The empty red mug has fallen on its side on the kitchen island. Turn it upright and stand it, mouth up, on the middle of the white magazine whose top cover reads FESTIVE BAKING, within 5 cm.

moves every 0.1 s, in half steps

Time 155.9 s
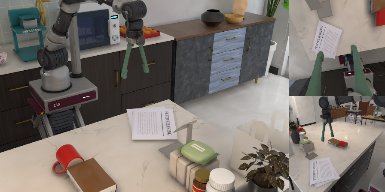C527 R492635562500600500417500443096e421556618

R497500502
R491500496
R483504487497500499500
R466512469496500498500
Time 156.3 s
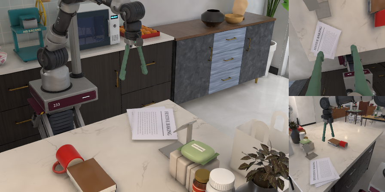C527 R490636560500600499418499443096e420555618

R448518452495500496500
R437524438494500494500
R433526436492500495500
R432528434492500495500
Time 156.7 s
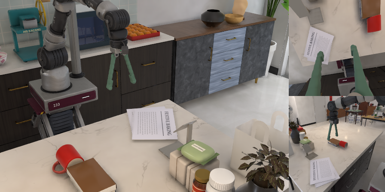C527 R477642546504600495418500443096e415554615

R431530432492498495500
R431530432492498495500
R432530434492500495500
R434532433492500495500
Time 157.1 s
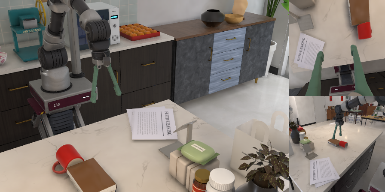C527 R464648533507599490418500443096e409554611

R434532433491500494500
R434534433492500495500
R435536435492500495500
R438540435492500495500
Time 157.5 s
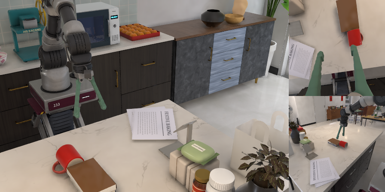C527 R449657516511598485418500442096e405556603

R435542435492500495500
R438544435492500495500
R442548437490500495500
R449554442490500495500
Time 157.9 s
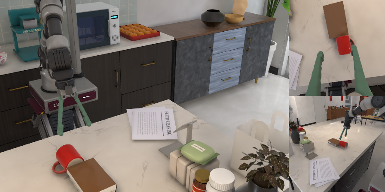C527 R436668501515597479418500442096e400561593

R459558450492500495500
R473550465495500496500
R487538482
R495518496497500499500
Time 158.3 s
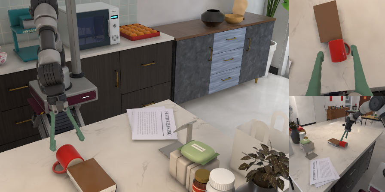C527 R432677494517596477419501442096e397566585

R499506503
hold
hold
hold
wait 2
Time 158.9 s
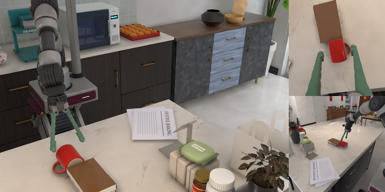C527 R432678494517596477419500442096e397567584

R496496505
hold
hold
hold
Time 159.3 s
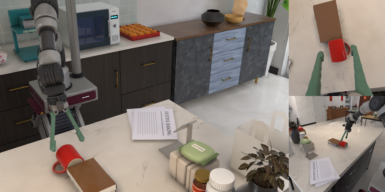C527 R431678494517596477419500442096e397566585

R498512501
R500528500
R503546498
R506556494497498499500
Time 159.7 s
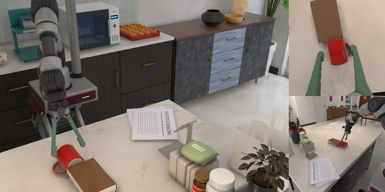C527 R432685494517596477419500442096e398569582

R504552495
R502542496
R502526499
R500516500500500500460
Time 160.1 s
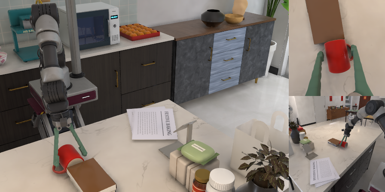C527 R433694492517596476419500441096e399574577

R498506501500500500460
R498502501500500500460
R497500502500502500490
R497500502500502500490
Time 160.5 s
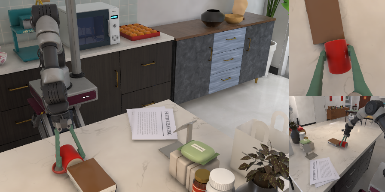C527 R433694492517596476419500441077e399575576

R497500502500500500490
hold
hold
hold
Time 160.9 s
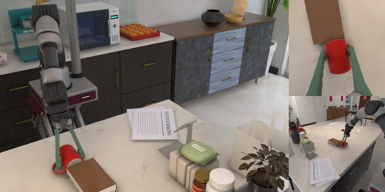C527 R433694492517596476419500442077e399575576

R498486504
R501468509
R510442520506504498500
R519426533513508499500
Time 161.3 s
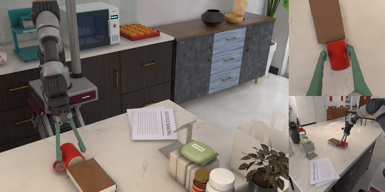C527 R435686495517596479418502443077e399572580

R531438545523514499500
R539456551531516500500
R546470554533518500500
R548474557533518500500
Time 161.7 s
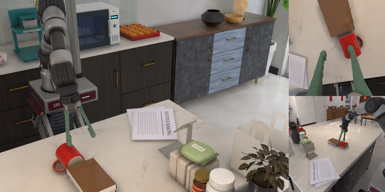C527 R444677505515599498411513456077e404570583

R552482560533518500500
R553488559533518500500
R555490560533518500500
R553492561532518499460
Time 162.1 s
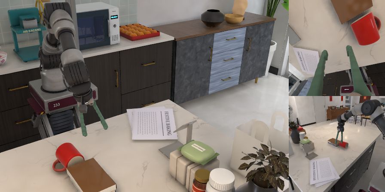C527 R455675518515597520406520472067e410574581

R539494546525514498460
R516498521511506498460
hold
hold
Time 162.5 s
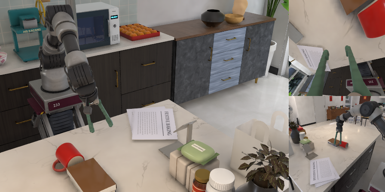C527 R459675522517595526405523478048e412576580

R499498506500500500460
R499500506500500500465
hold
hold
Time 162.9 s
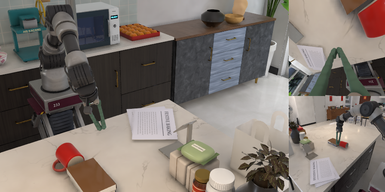C527 R459675522517595527405523478000e412576580

R491498496496498500540
R481498488490494499540
R468498480483490499540
R456498471478486499540
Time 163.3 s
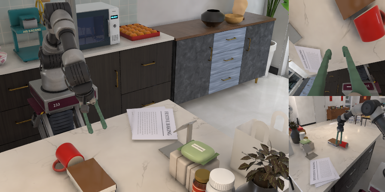C527 R455675519516597519407521471049e410574582

R452500464474482500540
R449500461471482499540
R448500462471482499528
R448500462471482499500
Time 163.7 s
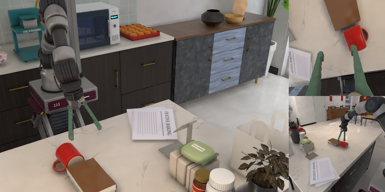C527 R445675511515599503411515457096e405569585

R449502461471482499500
R450502463471482499500
R453502463472484501500
R459504469477486501500
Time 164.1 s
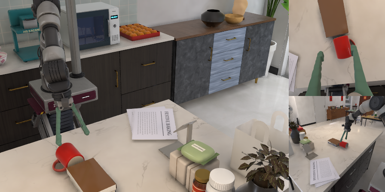C527 R434676501517597483419504442096e399565587

R472508478483488499500
R483508487488492500500
hold
R498500501497500499500
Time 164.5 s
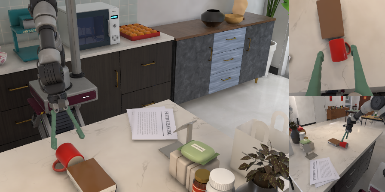C527 R431678498518596477422500438096e396565586

hold
R497498502
R498500504
R498512501
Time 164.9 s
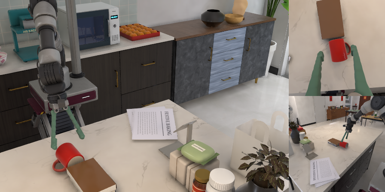C527 R431678498518596477422500438096e396564587

R500528496
R501544490502502499500
R504556491
R503554493
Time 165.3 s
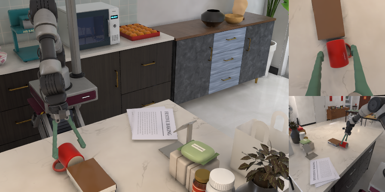C527 R432689496518596478421501439096e397569581

R504544495
R502530499
R500516500500500500460
R499506503500500500460
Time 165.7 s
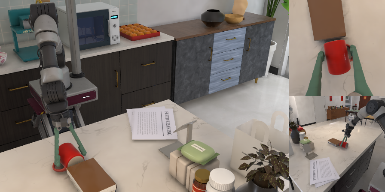C527 R433695495518596478421501439082e398574577

R499502503499500498460
R498500504499500498460
R498500504500500500490
R499500503500500500490
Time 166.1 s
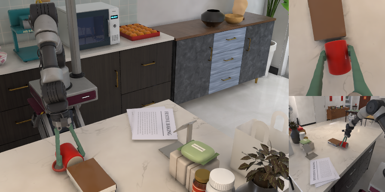C527 R433695495518596477421500439076e398574577

R499500503500500500490
hold
hold
R498488504
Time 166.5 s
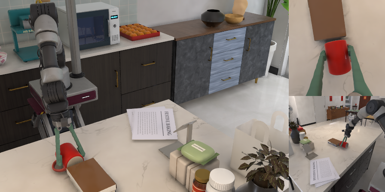C527 R433695495518596477421500439076e398574577

R500470507502500499500
R507444519506504498500
R519428533513508501500
R531434542523512502500
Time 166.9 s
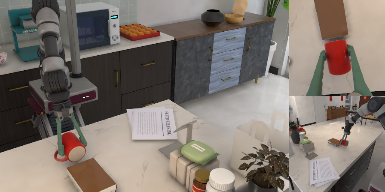C527 R436684500517597483419504442076e399569582

R540450548530516502500
R545464552532520501500
R550472556532520501500
R552478560533518500500
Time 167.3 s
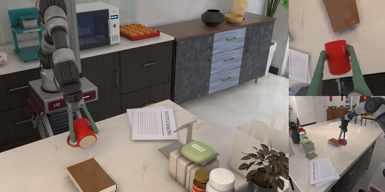C527 R446677511515599504411515456076e405569584

R553484559533518500500
R553490559533518500500
R555490560533518500500
R555492560533518500500
